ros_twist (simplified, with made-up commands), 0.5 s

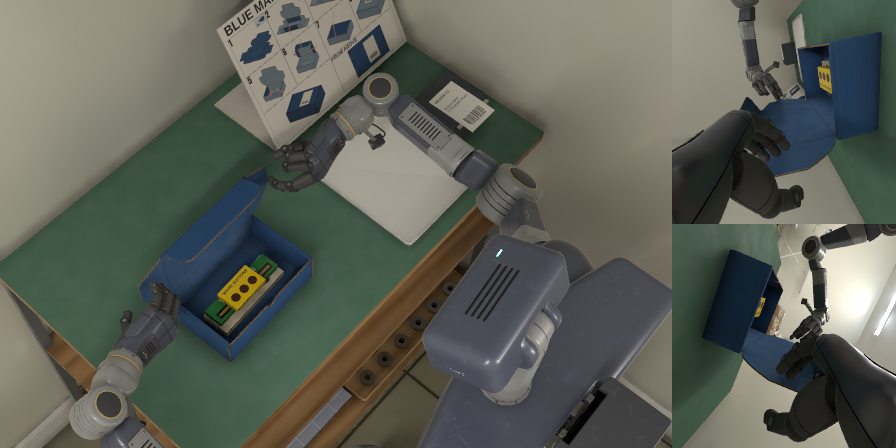R 633 -195 153, 72 61 -34, -64 77 1, 44, tips 15 17 124, 24 76 125, 6 77 125, -10 40 66, -22 39 60. L 598 170 161, 81 -39 -44, 37 92 -13, 44, tips 14 -17 124, 21 -77 125, 4 -76 125, -13 -77 121, -27 -79 109. Base. Camera -93 506 1604, 33 -40 -85, -75 -66 2

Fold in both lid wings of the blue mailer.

right_twist: {linear: {x: 0.000, y: 0.000, z: 0.000}, angular: {x: 0.00, y: 0.00, z: 0.00}}
right_gripper: {position: 0.044}
right_thumb: {thumb_x: 0.000, thumb_y: 0.000, thumb_z: 0.000}
right_index: {index_x: 0.000, index_y: 0.000, index_z: 0.000}
right_middle: {middle_x: 0.000, middle_y: 0.000, middle_z: 0.000}
right_ring: {ring_x: 0.000, ring_y: 0.000, ring_z: 0.000}
right_little: {little_x: 0.000, little_y: 0.000, little_z: 0.000}
left_twist: {linear: {x: 0.036, y: 0.014, z: -0.016}, angular: {x: 0.09, y: -0.26, z: -0.40}}
left_gripper: {position: 0.044}
left_thumb: {thumb_x: 0.000, thumb_y: 0.000, thumb_z: 0.000}
left_index: {index_x: 0.000, index_y: 0.000, index_z: 0.000}
left_middle: {middle_x: 0.000, middle_y: 0.000, middle_z: 0.000}
left_ring: {ring_x: 0.000, ring_y: 0.000, ring_z: 0.000}
left_little: {little_x: 0.000, little_y: 0.000, little_z: 0.000}
cmd_vel: {linear: {x: 0.000, y: 0.000}, angular: {z: 0.000}}
